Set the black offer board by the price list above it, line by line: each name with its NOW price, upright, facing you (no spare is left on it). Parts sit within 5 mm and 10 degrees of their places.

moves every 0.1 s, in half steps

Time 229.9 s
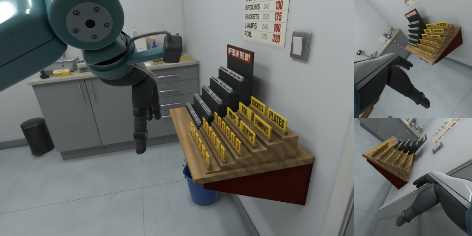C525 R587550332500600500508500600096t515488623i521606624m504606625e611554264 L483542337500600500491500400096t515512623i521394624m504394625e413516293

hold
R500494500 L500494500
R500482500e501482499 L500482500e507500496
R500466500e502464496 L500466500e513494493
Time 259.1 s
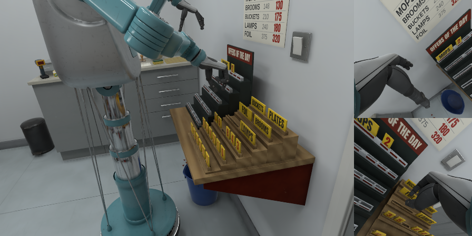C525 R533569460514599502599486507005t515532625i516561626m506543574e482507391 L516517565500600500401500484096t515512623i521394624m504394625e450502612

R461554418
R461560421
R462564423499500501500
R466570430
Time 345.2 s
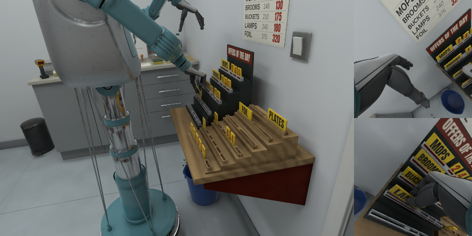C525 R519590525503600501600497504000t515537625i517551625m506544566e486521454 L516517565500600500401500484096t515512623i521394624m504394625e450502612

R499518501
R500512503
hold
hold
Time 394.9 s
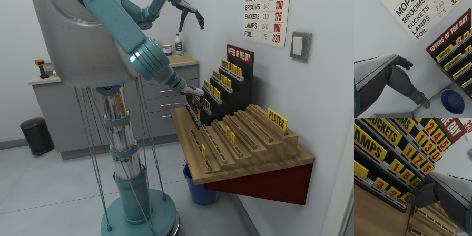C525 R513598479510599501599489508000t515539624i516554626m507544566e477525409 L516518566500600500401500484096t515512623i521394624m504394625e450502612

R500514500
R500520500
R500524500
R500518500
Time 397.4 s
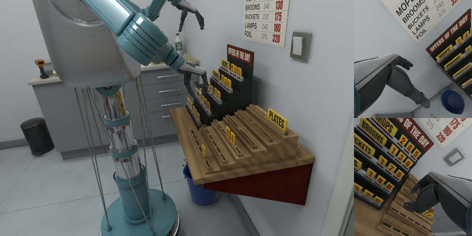C525 R514569462511599502599489508018t515524624i515570626m506543574e478510390 L516518565500600500401500484096t515512623i521394624m504394625e450502612

R502430421e473428423
R503440428
R501452438
R502468456
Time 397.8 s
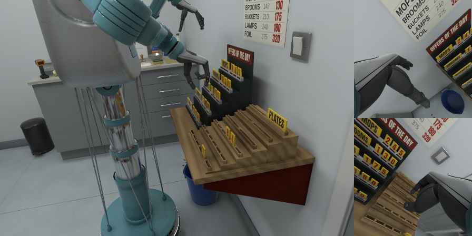C525 R514557448511599501599489508018t515524624i515570626m506543574e472496376 L516518565500600500401500484096t515512623i521394624m504394625e450502612

R502482473
R500492486
R500496494
hold
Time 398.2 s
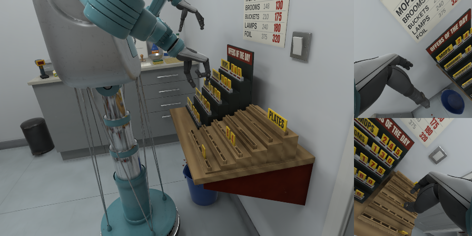C525 R514556445511599501599489508018t515524624i515570626m506543574e469492373 L516518566500600500401500484096t515512623i521394624m504394625e450502612

hold
hold
hold
hold
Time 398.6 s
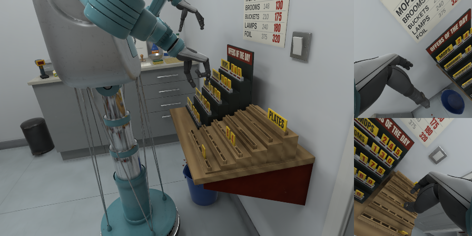C525 R514556445511599501599489508018t515524624i515570626m506543574e469492373 L516518566500600500401500484096t515512623i521394624m504394625e450502612

hold
hold
hold
hold
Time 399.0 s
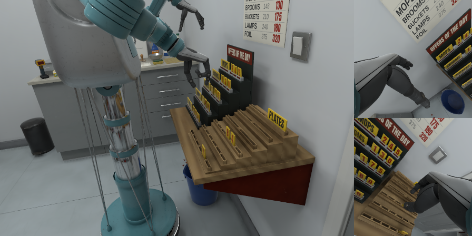C525 R514556445511599501599489508018t515524624i515570626m506543574e469492373 L516518566500600500401500484096t515512623i521394624m504394625e450502612

done
